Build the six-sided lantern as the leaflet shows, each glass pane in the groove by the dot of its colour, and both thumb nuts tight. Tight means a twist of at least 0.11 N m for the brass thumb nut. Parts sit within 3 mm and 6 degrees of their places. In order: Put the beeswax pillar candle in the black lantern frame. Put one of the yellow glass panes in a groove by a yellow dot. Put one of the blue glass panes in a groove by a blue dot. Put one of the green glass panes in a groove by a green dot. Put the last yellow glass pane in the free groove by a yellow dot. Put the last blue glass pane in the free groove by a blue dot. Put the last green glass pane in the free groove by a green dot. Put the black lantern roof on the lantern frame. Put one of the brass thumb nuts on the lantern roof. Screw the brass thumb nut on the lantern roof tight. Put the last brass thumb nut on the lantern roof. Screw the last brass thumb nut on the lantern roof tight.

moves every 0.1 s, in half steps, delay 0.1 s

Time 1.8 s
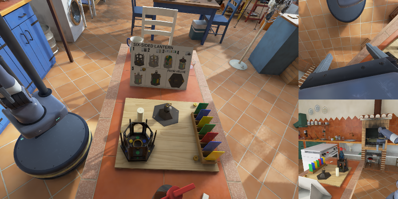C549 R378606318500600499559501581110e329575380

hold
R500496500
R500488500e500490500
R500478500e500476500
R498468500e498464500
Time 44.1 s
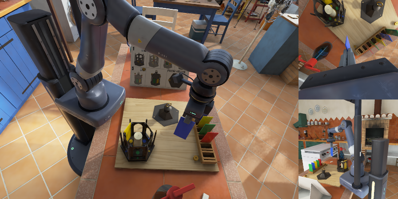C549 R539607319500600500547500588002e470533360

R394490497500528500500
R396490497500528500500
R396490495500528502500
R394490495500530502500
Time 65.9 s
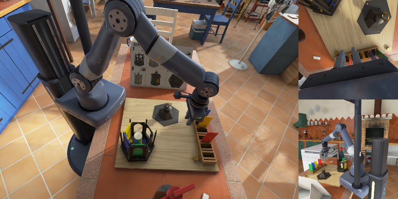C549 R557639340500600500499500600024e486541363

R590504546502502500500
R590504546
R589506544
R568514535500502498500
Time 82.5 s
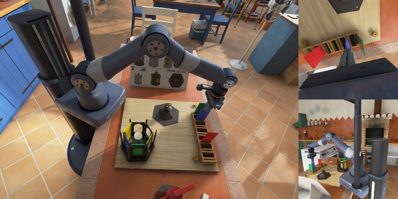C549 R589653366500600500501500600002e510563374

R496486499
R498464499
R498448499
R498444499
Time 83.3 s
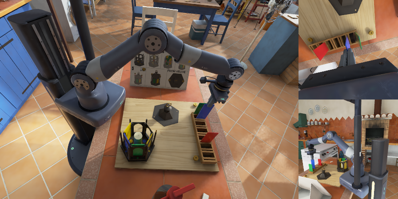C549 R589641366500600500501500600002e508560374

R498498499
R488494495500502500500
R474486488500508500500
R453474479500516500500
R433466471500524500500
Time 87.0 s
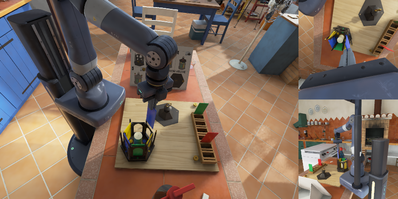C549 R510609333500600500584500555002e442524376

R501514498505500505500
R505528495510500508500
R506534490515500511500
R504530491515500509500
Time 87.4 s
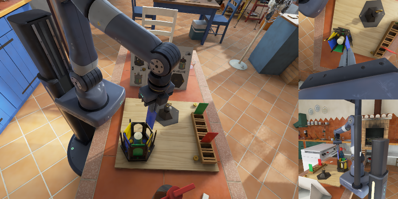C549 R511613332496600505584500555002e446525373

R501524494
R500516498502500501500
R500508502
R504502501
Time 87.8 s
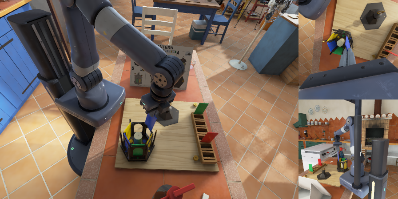C549 R511617331493599511584500555002e452526369

R507500494
R507500488
R500500498493500496500
R492502510487500491500
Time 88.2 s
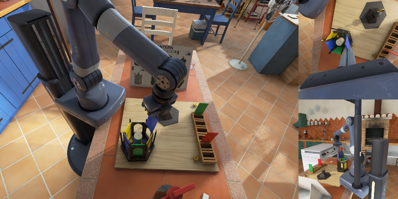C549 R513618330493599511584500555002e453527368

R487502515483500488500
R487504514485500489500
R492506508492500494500
R495506503498500499500
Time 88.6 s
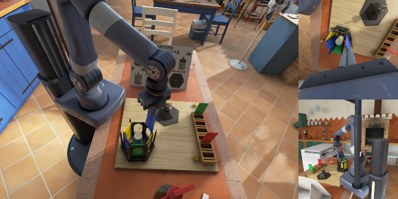C549 R511619333500600499584500555002e446525373

hold
R498500500
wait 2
R500516500
R500534500
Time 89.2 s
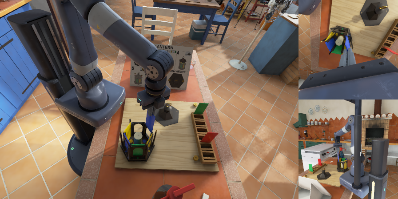C549 R510620333500600499584500555002e445525374

R498556499
R498572499
R498580500
R498578500
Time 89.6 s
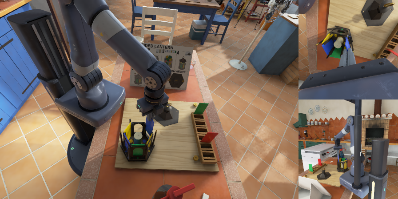C549 R510631333500600499584500555002e451526371

R498562500
R498546500
R498530499
R498520499
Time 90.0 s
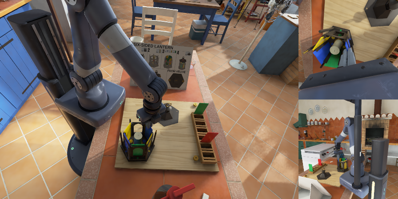C549 R510645333500600499584500555002e458528366

hold
hold
hold
R498504500500502500522
hold
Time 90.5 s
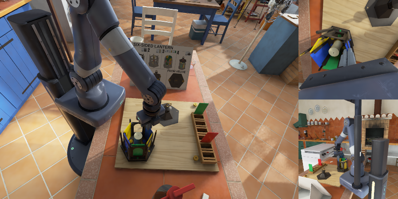C549 R510647333501600499584500555002e460528365

R498502499
hold
hold
hold
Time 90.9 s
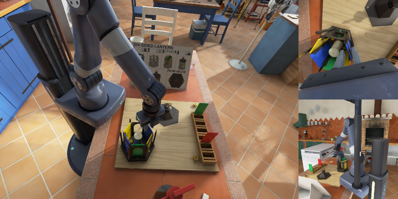C549 R510648333501600499584500554024e460529365

R500488500
R500470502500498500500
R519464512500492500500
R550474529500482500500
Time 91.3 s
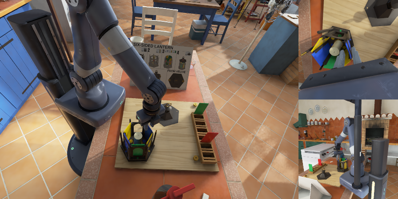C549 R510645333501600499584500555024e458528366

R575486543500472502500
R584494549500468500500
R587498553502468500500
R587498551502468500500
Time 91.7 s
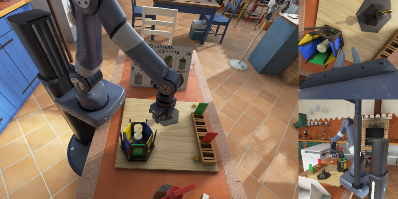C549 R525641341500600499572501569024e464529368

R589498552502468500500
R589498552501468498500
R585500551500468498500
R587498551500468500500
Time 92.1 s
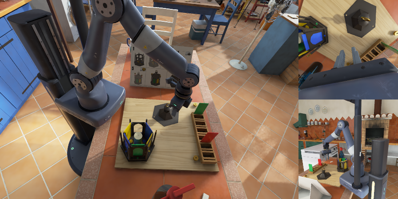C549 R545641352500600499554500584024e477534370

R589498552502468500500
R587498551501468498500
R587498551501468498500
R587498553502468500500
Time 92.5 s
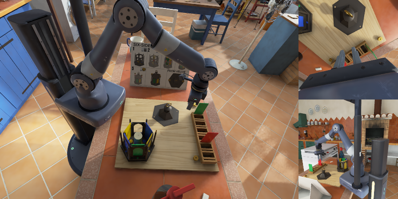C549 R564641363500600499532500595024e490542373

R585500551500468500500
R584502547500468498500
R567508539501474498500
R536520522502486500500
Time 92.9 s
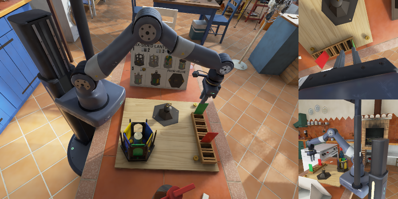C549 R583641374500600499508501600024e504555378

R512522507
R504516501500498498500
R502506500
hold
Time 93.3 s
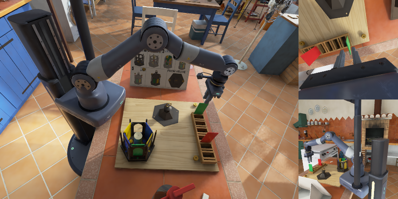C549 R589645377500600500502500600024e508561379

hold
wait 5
R496496499
hold
hold
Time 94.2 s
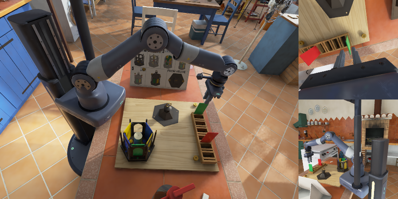C549 R589645377500600500501500600024e508561379

hold
R496512499
R498526499
R498534500
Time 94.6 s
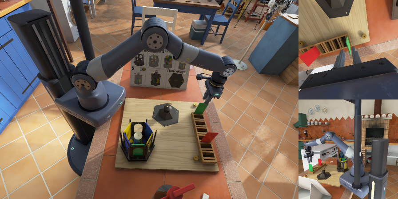C549 R589647377500600500501500600024e509561379

R498530500
R498518499
R498504499
hold
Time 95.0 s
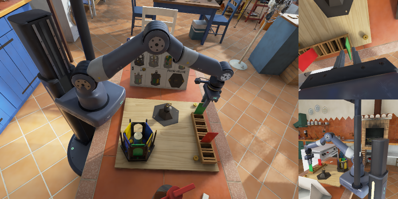C549 R589653377500600500501500600024e510563379

hold
R498498499500500500476
hold
hold
hold
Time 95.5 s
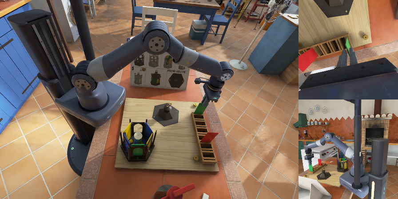C549 R589653377500600500501500600006e510563379

hold
hold
R498494500
R498476500
R498454499
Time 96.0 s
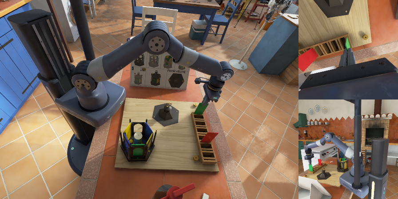C549 R589652378500600500501500600002e510563379

R498442499
R498448499
R498468499
hold
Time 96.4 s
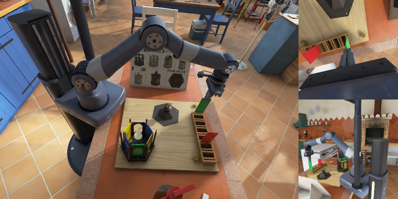C549 R589642377500600500501500600002e508560379

hold
hold
R477490491
R454480482
R431468472502498500500
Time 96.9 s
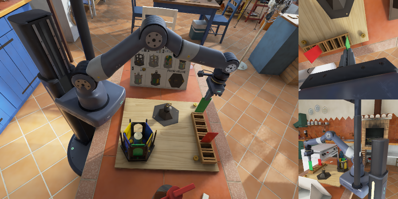C549 R588641377500600500501500600002e506558379

R415462463
R407460459500498500500
R401458457
R401458457
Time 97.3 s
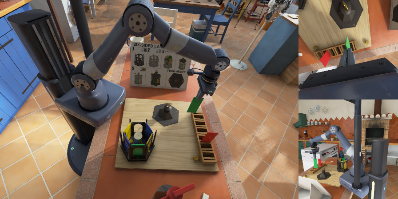C549 R571634370501600501500499600002e492544376

R403458456500498502500
R401458457500496502500
R403458458
R401456459
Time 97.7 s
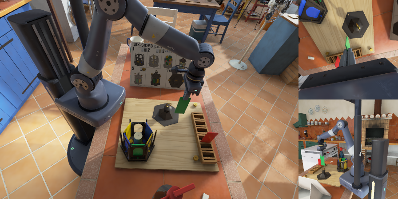C549 R550625361501600501498499600002e473532374

R403458458498498500500
R403458456
R405460458500498502500
R405458458500498502500
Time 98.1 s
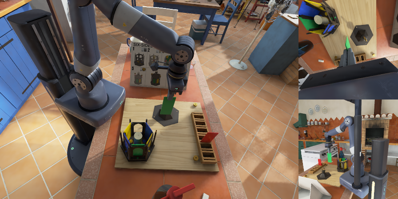C549 R528616352501600500497500600002e453526375

R403458456
R405460458498498500500
R412466460
R437488472500498502500
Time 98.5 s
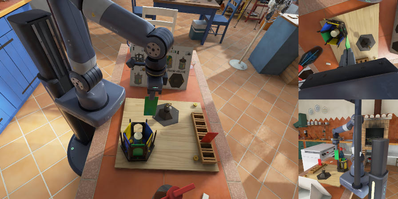C549 R507608344501600500496500600002e435524380

R465510484
R485516489
R492510494
hold
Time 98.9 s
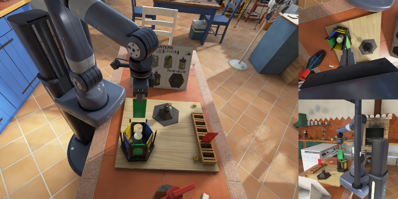C549 R498608340500600501495499600002e430524383

hold
hold
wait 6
R502502500
hold
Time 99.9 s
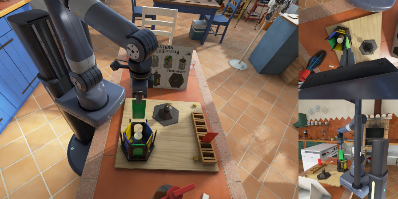C549 R497608339500600501495499600002e430524383

hold
hold
R504514499498500507500
R508528500496500516500
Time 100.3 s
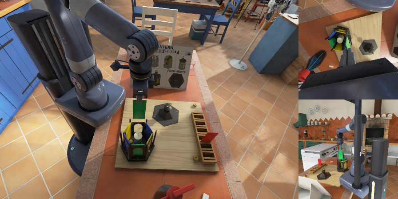C549 R498609339500600500495500600002e431524383

R510532500497500519500
R508528500498500517500
R504524499500500510500
R502518500
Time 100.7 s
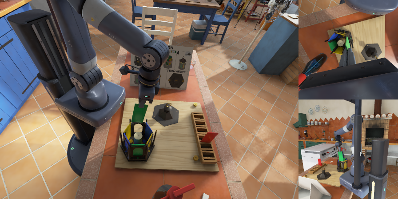C549 R500616340487599498495501600002e439524378

R500510502
R501502504
R507498504
R513498501
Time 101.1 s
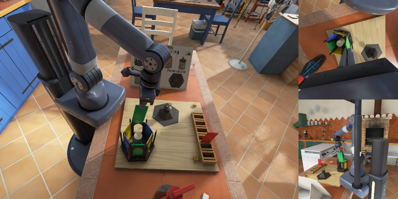C549 R501618340486599499495501600002e441524377

R502502500500500492500
R487502499500500484500
R479502499501500479500
R481504497502500481500
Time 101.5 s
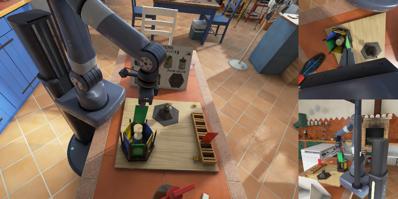C549 R500618340494600499495501600002e439524378

R487506497
R495506497
R500504498
hold
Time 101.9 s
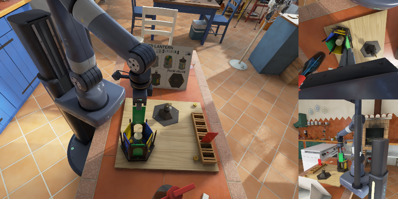C549 R498619340500600499495501600002e434524381

hold
R498516500
R498534499
R498554499
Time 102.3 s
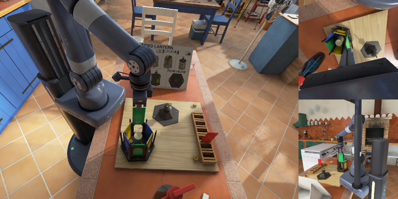C549 R498622340500600499495501600002e434524380

R498570499
R498580499
R498578499
R498564500
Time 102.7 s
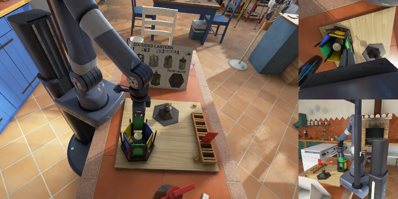C549 R498637339500600499495501600002e442524376

R498546499
R498530499
R498520499
hold
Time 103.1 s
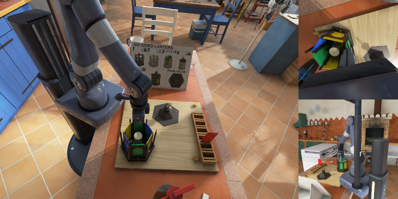C549 R498647340501600499494501600002e450525371

R498502499
hold
hold
R498502499500502500524
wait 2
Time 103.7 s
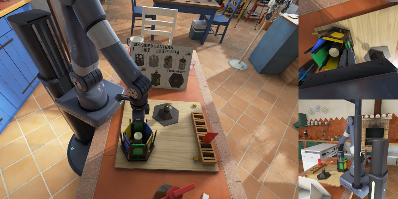C549 R498648340501600499495501600007e450526370

hold
hold
hold
R500488500
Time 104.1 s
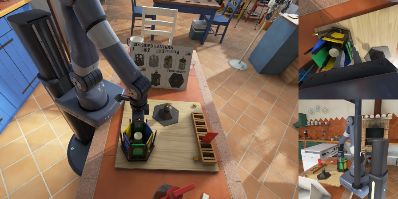C549 R497648339500600499495501600026e451526370

R500468500
R512458514500496500500
R533458535500492500500
R554476553500490502500
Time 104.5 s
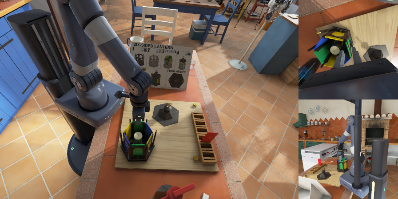C549 R499642341501600499494501600026e447525373

R567502564500488502500
R573522569502486500500
R573526571502484500500
R573526571502484500500
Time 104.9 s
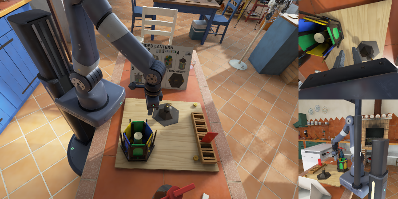C549 R513641353500600499485501599026e453526374

R574526572501486498500
R571526571501486498500
R571526571502486500500
R562522559502488500500
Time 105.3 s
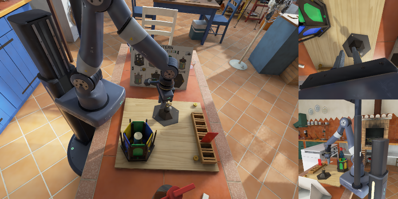C549 R529647369500600499474501597026e468530376

R543516541502490500500
R524508523
R511504512500498498500
R505502505
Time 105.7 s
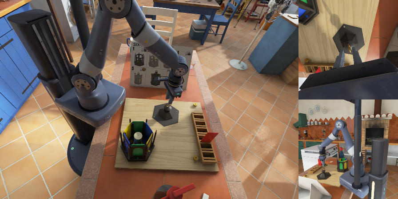C549 R539650378500600500467500595026e477534380

hold
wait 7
R498498499
hold
hold
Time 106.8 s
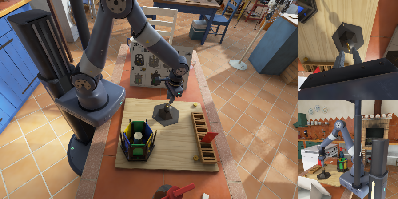C549 R540650379500600499467501594026e478534380

hold
R498514500
R500530500502498500500
R500542500
R500544498
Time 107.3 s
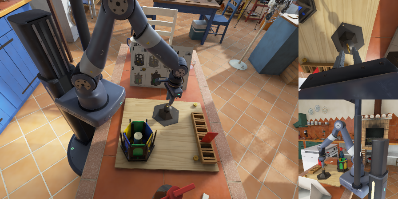C549 R540654379500600500467500594026e480536380

R500542498
R501534498
R500518500
hold
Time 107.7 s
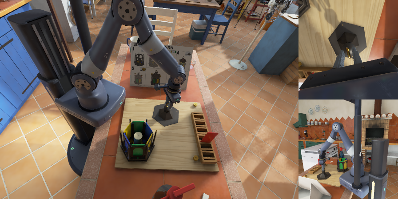C549 R540663379500600500466500594026e486539380

hold
hold
R500500498500500500474
hold
hold
